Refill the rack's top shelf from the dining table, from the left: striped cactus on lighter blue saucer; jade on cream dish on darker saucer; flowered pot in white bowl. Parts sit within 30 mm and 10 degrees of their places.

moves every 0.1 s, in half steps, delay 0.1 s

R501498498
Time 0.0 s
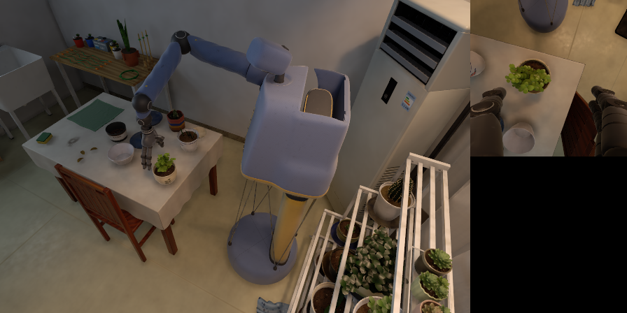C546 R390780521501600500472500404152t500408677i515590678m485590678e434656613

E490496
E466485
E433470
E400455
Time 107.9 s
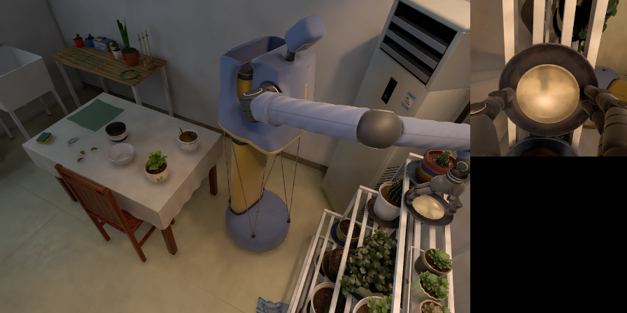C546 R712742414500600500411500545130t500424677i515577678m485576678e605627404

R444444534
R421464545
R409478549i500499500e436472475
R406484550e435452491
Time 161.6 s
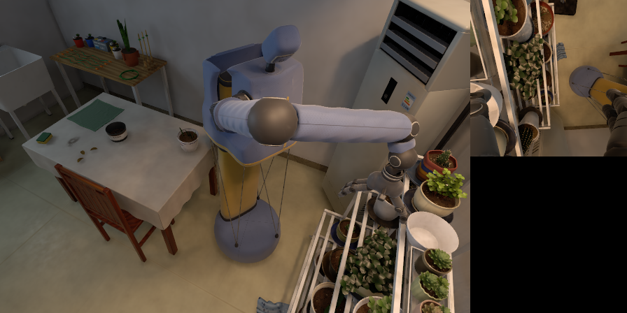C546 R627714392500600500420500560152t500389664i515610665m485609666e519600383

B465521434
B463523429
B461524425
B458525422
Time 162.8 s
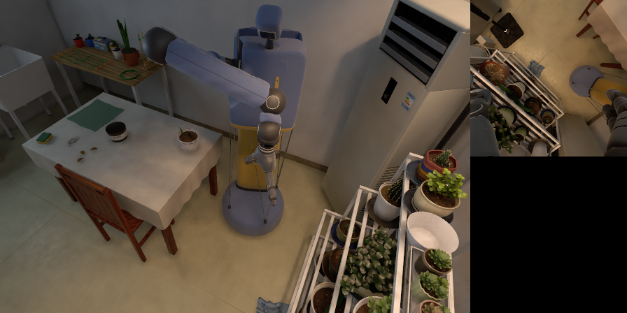C546 R527713425500600500477500597152t500389664i515610665m485609666e438601486

B458526421
B460525424
B462523428
B464522432
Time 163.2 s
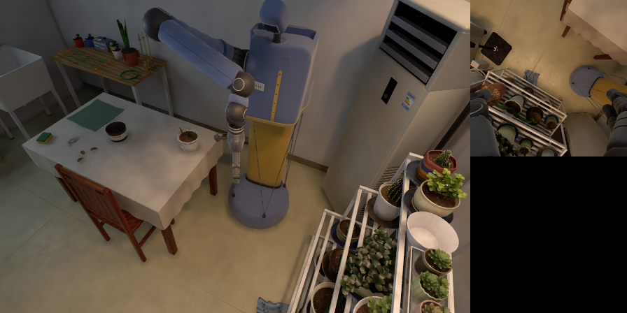C546 R501713451500600500501500600152t500389664i515610665m485609666e429601531

B467520437
B470518442
B472516448
B475515454
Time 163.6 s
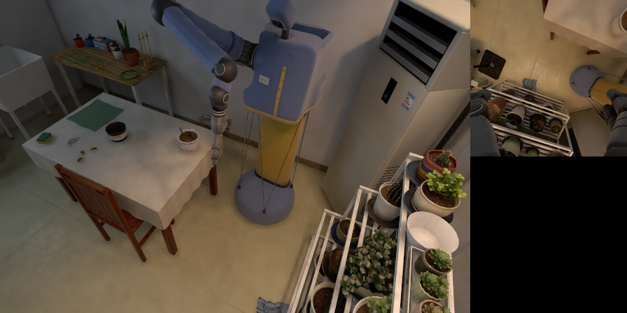C546 R485713475500600500520500598152t500389664i515610665m485609666e429601569

B479512461
B483510467
B486508474
B490506481
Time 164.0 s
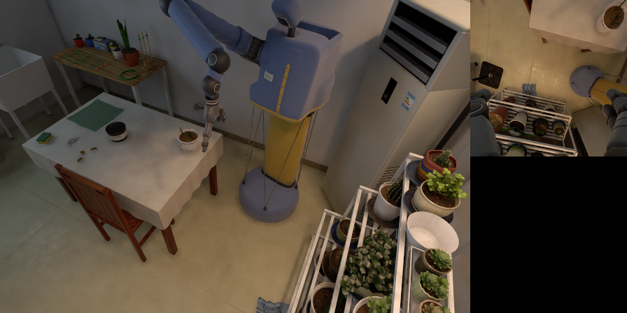C546 R477713493500600500532500595152t500389664i515610665m485609666e434601592

B494503489
hold
hold
R502500504t500502501i500498501m500499500
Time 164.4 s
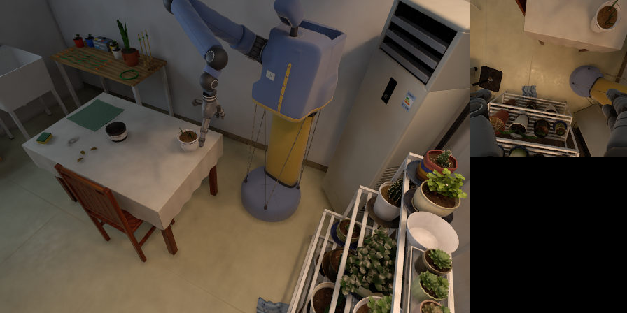C546 R475713498500600500536500593152t500389664i515610665m485609666e436601599

R499508519495502496500t500506505i500494505m500495504
R490518537492504491500t500506504i500494504
R479532559489506487500
R471542570486508485500t500503502m500499501e424554603
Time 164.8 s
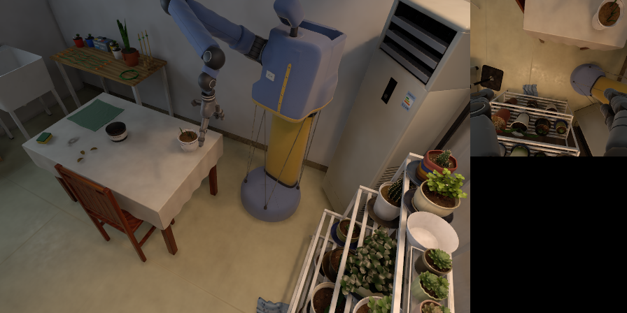C546 R474716502502600497537502593152t500393667i515606669m485606668e430604605

R469546576485510484500t500503502i500498501m500499500e430550620
R470548578485510484500t500499500i500501500m500499501e432560626
R472548579485510484500t500499500i500500501e433576632
R470548578486508482500e438588635
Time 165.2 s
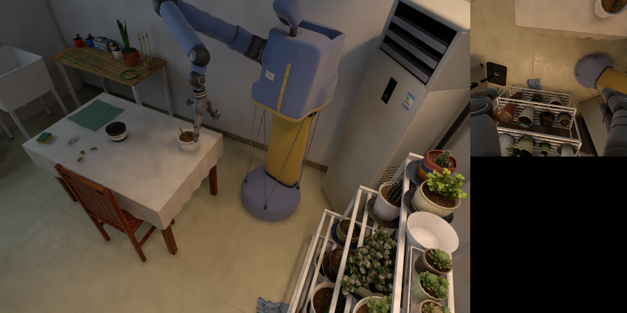C546 R466726517513598486544508590152t500396669i515603670m485604669e415614630

R469548576484508481500e449588644
R469548576485510484500
R470546578485510484500
R472546576485508484500
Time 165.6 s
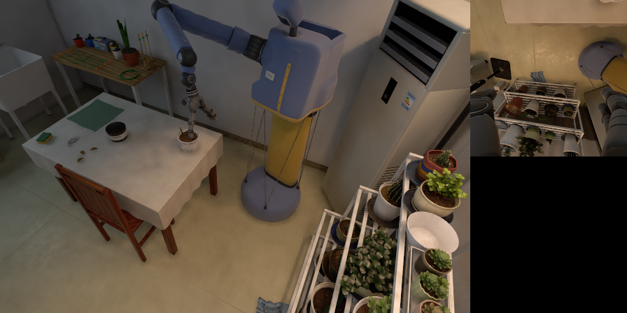C546 R459737534523593473551512585152t500395669i515604670m485604670e404632659

R470546575485508484500
R470548575485508484500e509592643
R470548575485510484500e522586643
R470548575485510484500
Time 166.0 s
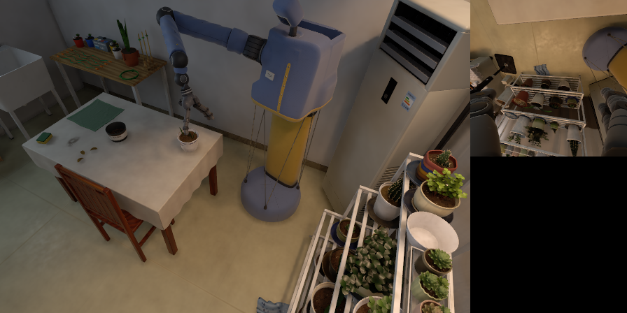C546 R452748550532586461558515580152t500395669i515604670m485604670e403652690

R469548576485510484500
R466550580485508484500
R465552581483510483500
R464554583484510481500
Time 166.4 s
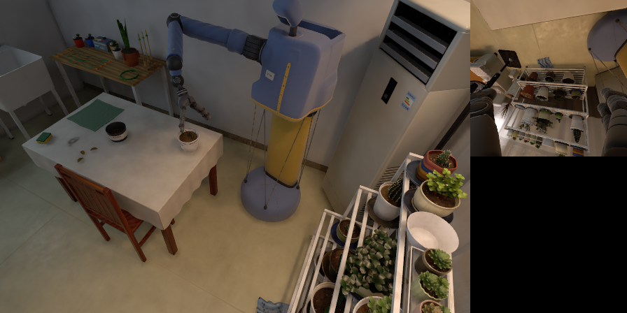C546 R444759567539577449565516574152t500395669i515604670m485604670e411670719

R464556586484510481500
R464556586483510483500
R464556586483510483500
R464556586481512481500e572540578
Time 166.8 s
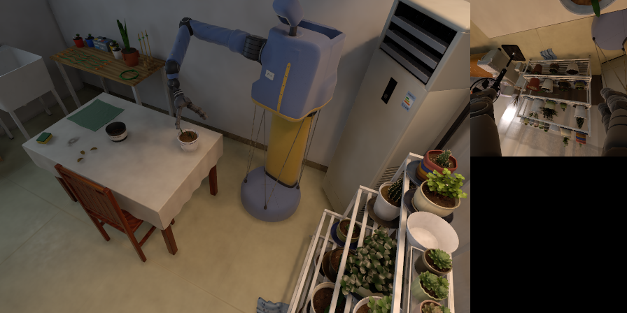C546 R436771585545563437573515567152t500395669i515604670m485604670e427684744

R464556586481512481500e561534565
R463554584483510483500e555526550
R463556584483510483500e540520537
R464556583483510483500e534512528
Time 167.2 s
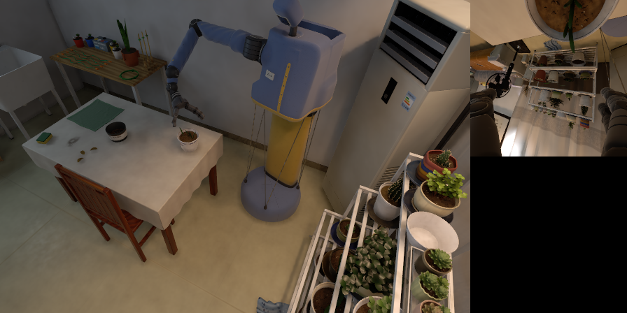C546 R428783604547548426580513559152t500395669i515604670m485604670e440691758

R467560585484510481500
R467554582483510483500
R466554580483512483500e494498495
R472546569485510484500e477490481
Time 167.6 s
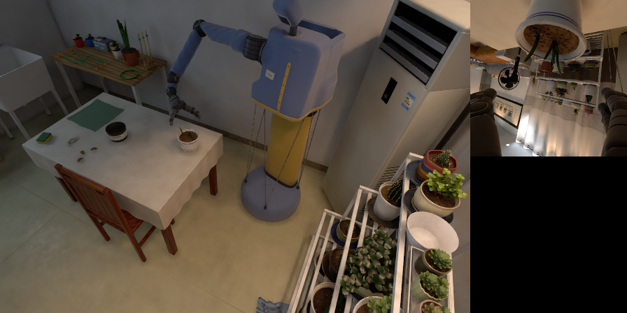C546 R420795622546531417586509551152t500395669i515604670m485604670e445693762

R483530547488508489500e466480472
R491514526492506491500e460480466
R495510516493506492500
R495508516493506492500
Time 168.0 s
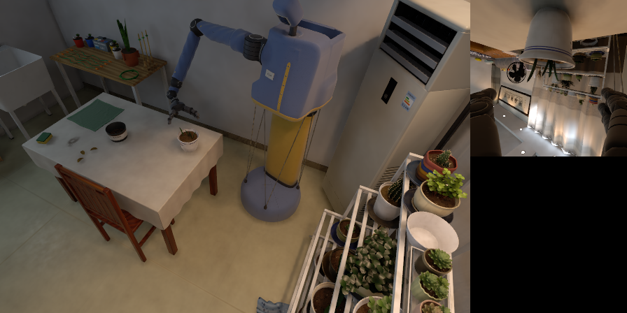C546 R415803633544520412589505545152t500395669i515604670m485604670e440690758

R497510518493506492500
R497508518492504491500
R496510519492504494500
R496514519494504495500
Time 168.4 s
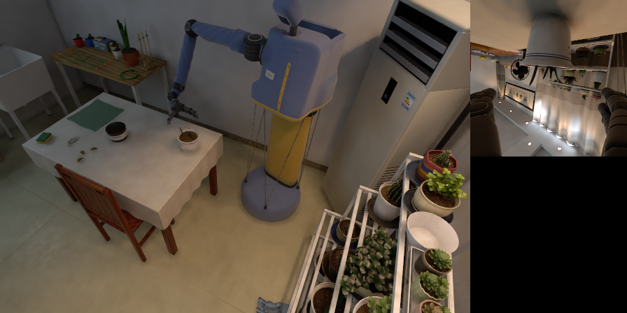C546 R413806637542513410591502542152t500395669i515604670m485604670e431689748

R496516519495504496500
R497518518495502496500
R497520518495502496500
R498534513
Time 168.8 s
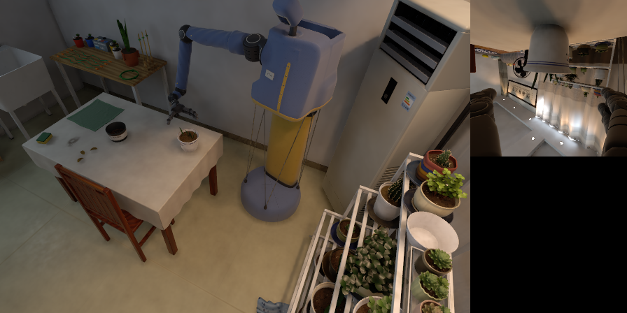C546 R411811641540509409591501541152t500395669i515604670m485604670e422695737

R498550509
R503552500
R507542490e495572469
R507526488e502548484
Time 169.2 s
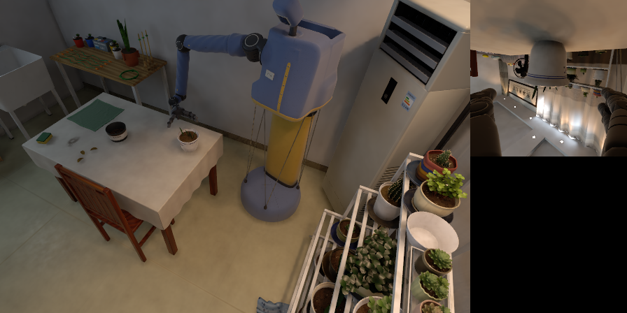C546 R410821644540508409591500541152t500395669i515604670m485604670e417708726

R506508495e502530494
hold
hold
hold
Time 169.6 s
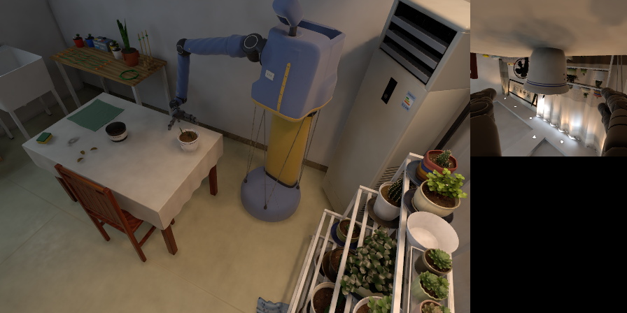C546 R411825643540507409592500540152t500395669i515604670m485604670e418712725

R502496497500500500500
R504496495
R510496483
R516498467e503504502
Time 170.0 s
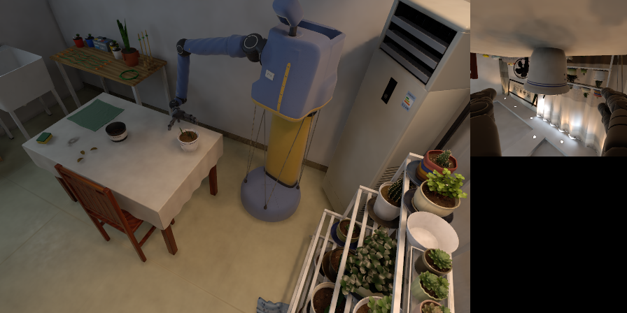C546 R411825642540507409592500540152t500395669i515604670m485604670e418712725

R524500451e507500510
R531502441e507500510
R532502432e504500505
R532502429e502504501
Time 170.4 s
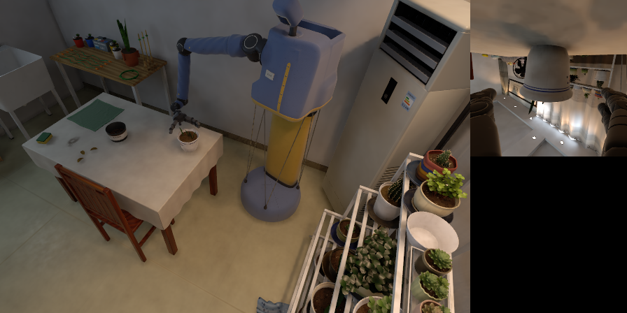C546 R415826632540506409592500540152t500395669i515604670m485604670e419711727

R531502434
R529502440
R523500452
R516498467
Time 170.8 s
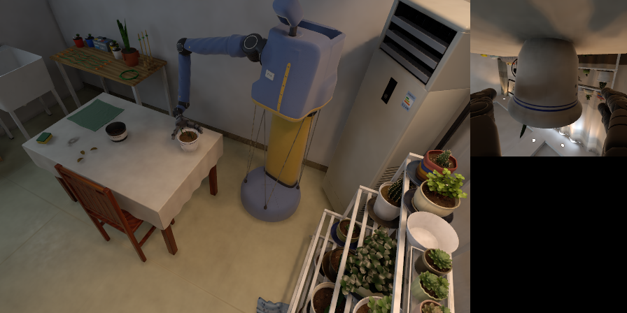C546 R422828618540506409592500540152t500395669i515604670m485604670e418712725

R510498483
hold
hold
hold
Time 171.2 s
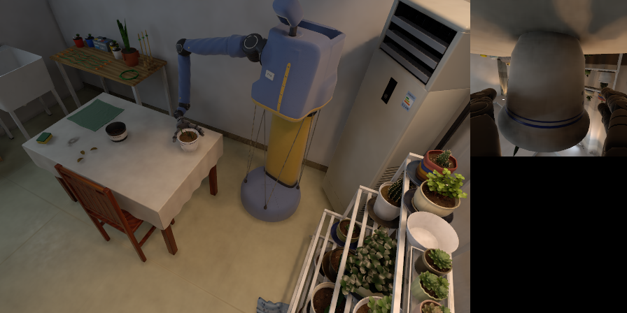C546 R424828613540507409592500540152t500395669i515604670m485604670e417712724

hold
R506496495
R508498489
R507498490
hold
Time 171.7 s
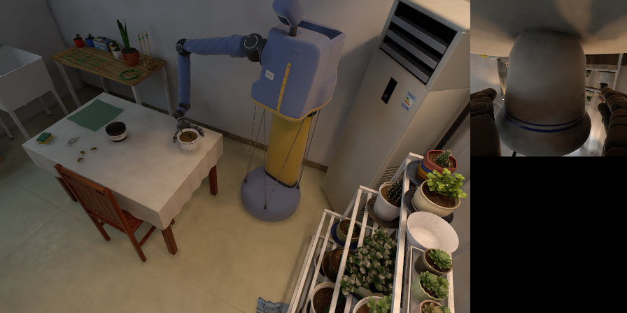C546 R424828612540507409592500540152t500395669i515604670m485604670e417712724

hold
Rt500507505i500494504m500495504
Rt500515508i500486508m500487508
Rt500516507i500486507m500486507
Rt500514504i500486505m500485505
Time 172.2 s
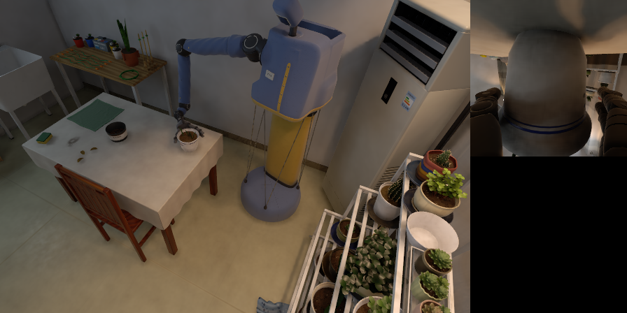C546 R424828612540507409592500540152t500404674i515596675m485597675e417712724

Rt500506501i500488502m500487502
Rt500501500i500487500m500488500
Rt500498500i500489500m500488500
Rt500503500i500490500m500489500
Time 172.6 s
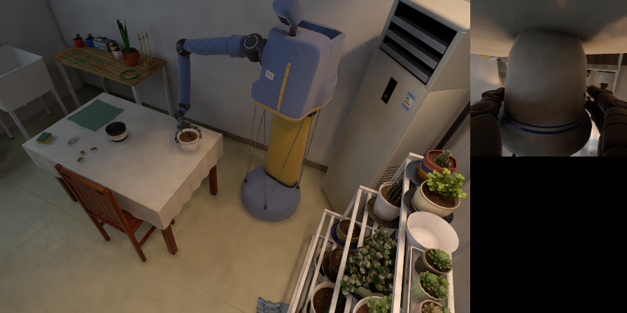C546 R424828612540507409592500540144t500413677i515579678m485580678e417712724

Rt500511500i500489500m500488500
Rt500512500i500489500m500501500
Rt500509500i500489500
Rt500497500i500497500m500501501
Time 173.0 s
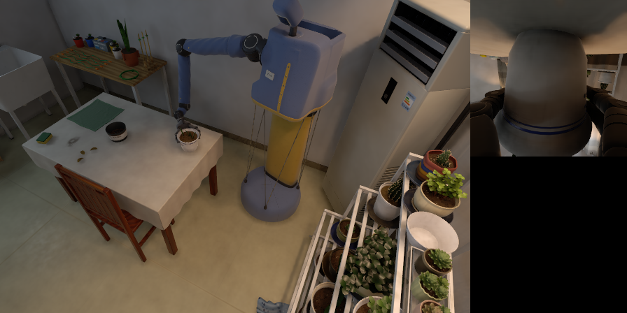C546 R424828612540507409592500540129t500419676i515567678m485575678e417712724

Rt500511503i500492501m500485502
Rt500525504i500482501m500475502
Rt500538503i500474500m500468501
R503496500i500474500m500470501
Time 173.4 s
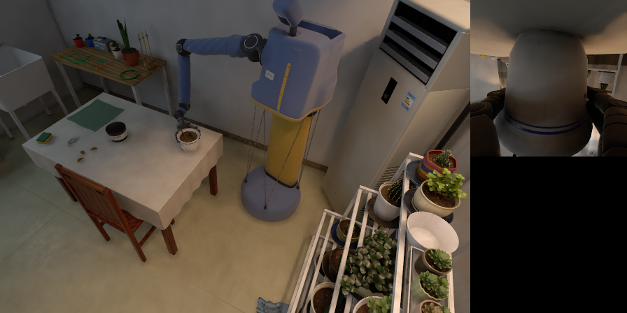C546 R424828612540507409592500540127t500420677i515567678m485574678e417712724

R503492500t500537501i500471499m500468500
R501476498
R502454494
R503426485
R507406473500502500500
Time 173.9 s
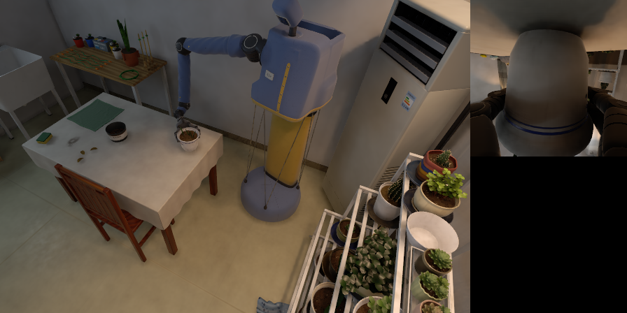C546 R424825612540507409592500540126t500422676i515567678m485573678e418709726

R507404453500508500500
R506410438500514500500
R507416426499516502500
R506418420499516502500
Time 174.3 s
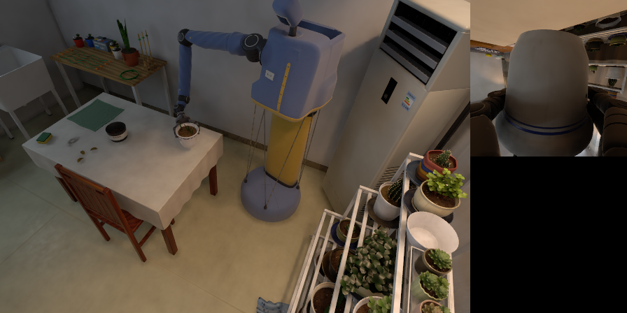C546 R425808602534507406594499534126t500422676i515567678m485573678e421698735

R508418419500514500500
R508418419500514500500
R506418420497516500500
R506418420497516500500
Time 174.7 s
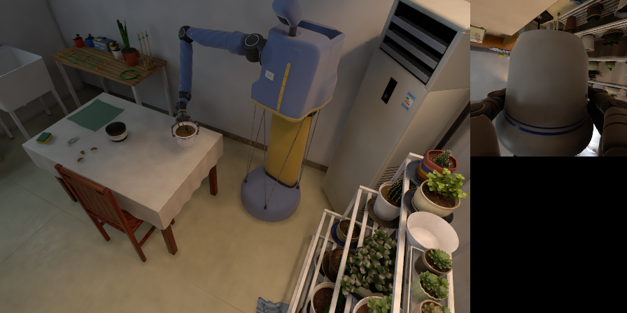C546 R426792585524508403597499524126t500422676i515567678m485573678e423695737

R508418419500514500500
R508416419500514500500
R508416419497516500500e482496477
R508418419497516500500
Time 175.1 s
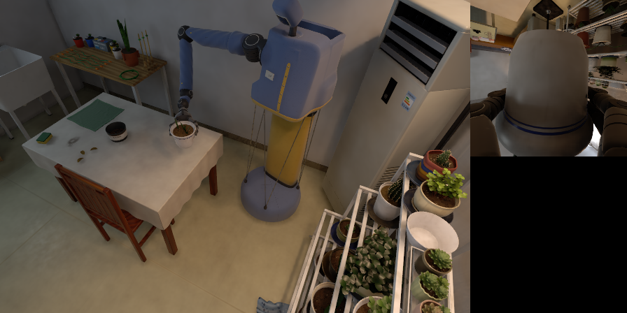C546 R426776567513508401599499513126t500422676i515567678m485573678e421694735

R509418417499516502500
R509420420500516500500
R509418420498514499500
R508418419499514502500
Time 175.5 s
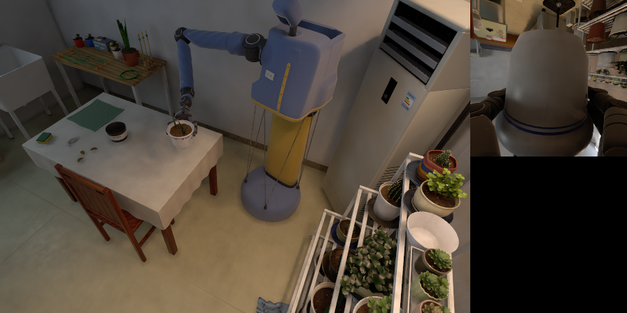C546 R427761549501508400600500501126t500422676i515567678m485573678e416695728

R509418417499516502500e467498441
R508418419498516499500
R508418419498516499500
R509420420499514502500
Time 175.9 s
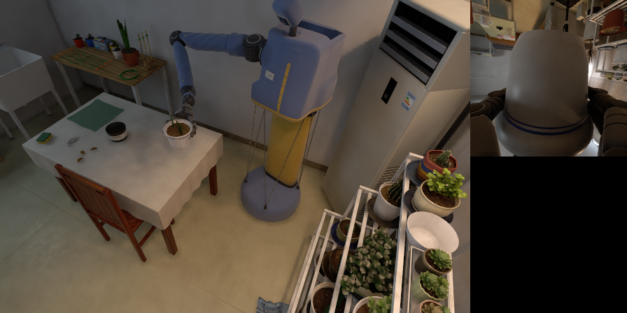C546 R427745531490508401599500490126t500422676i515567678m485573678e409695715

R510418418499514502500
R508418419500516500500
R509420420500516500500e470482406
R510418418499516502500
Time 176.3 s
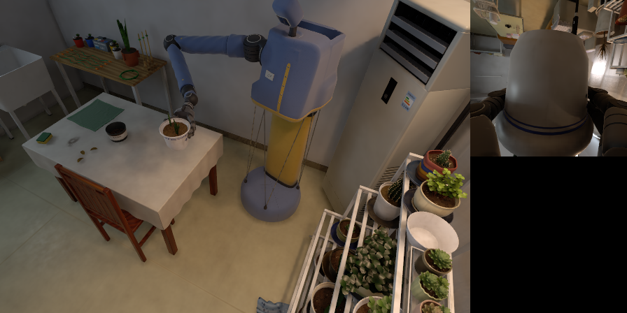C546 R428730514479508403598500479126t500422676i515567678m485573678e402695697

R509418417499514502500
R508420419500514500500
R508426429500514500500
R509434437499512502500e489466420
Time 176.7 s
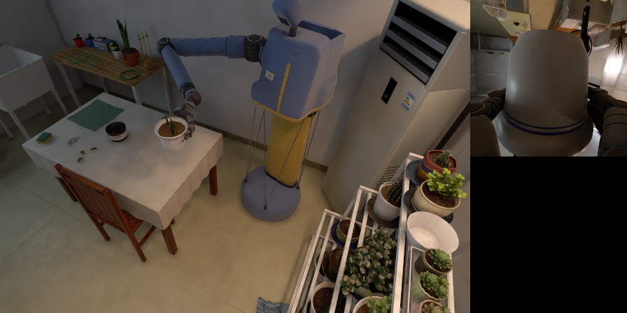C546 R429714496469508405595500468126t500422676i515567678m485573678e397690675

R508444449499510502500
R506456462500508500500
R503474482
hold
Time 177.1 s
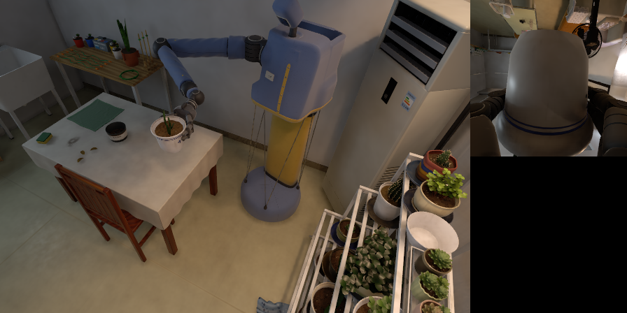C546 R429704484461507408592500461125t500422676i515567678m485573678e396684659

R503492502
hold
hold
R506494499 B501499503
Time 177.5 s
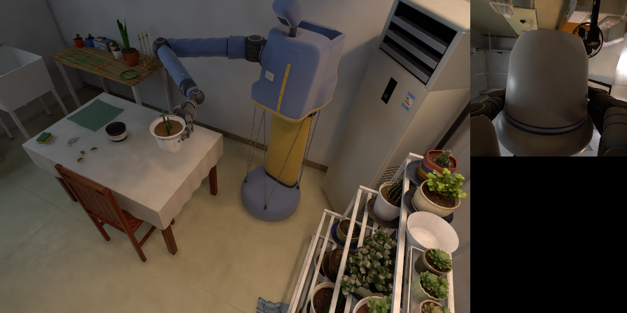C546 R429703483461507408592500461125t500422676i515567678m485573678e395683659

B503498510
B506496518
B509494526
B511493533
